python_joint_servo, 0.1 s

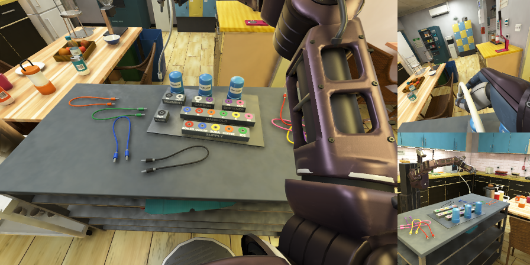R joints 120 26 -109 55 89 -44 96, 737 -131 404, 52 62 -59, 76 -65 0, 3, tips 13 29 104, 13 50 106, 6 38 53, -9 36 47, -18 35 42. Torso joints 653. Base. Head -20 50. Camera 125 -25 510, 61 -22 -77, -34 -94 0
arm.servo_j([2.091, 0.458, -1.904, 0.962, 1.548, -0.763, 1.668])
arm.gripper.move(0.003)
arm.move_thumb(0.013, 0.029, 0.104)
arm.move_index(0.013, 0.050, 0.106)
arm.move_middle(0.006, 0.038, 0.053)
arm.move_ring(-0.009, 0.036, 0.047)
arm.move_little(-0.018, 0.035, 0.042)
torso.move(0.653)
base.move(0.000, 0.000, 0.000)
head.move(-0.344, 0.870)

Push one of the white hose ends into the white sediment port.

arm.servo_j([2.093, 0.461, -1.904, 0.966, 1.548, -0.764, 1.669])
arm.gripper.move(0.000)
arm.move_thumb(0.015, 0.043, 0.099)
arm.move_index(0.015, 0.036, 0.101)
arm.move_ring(-0.009, 0.035, 0.047)
arm.move_little(-0.018, 0.035, 0.043)
base.move(0.020, 0.038, -0.037)
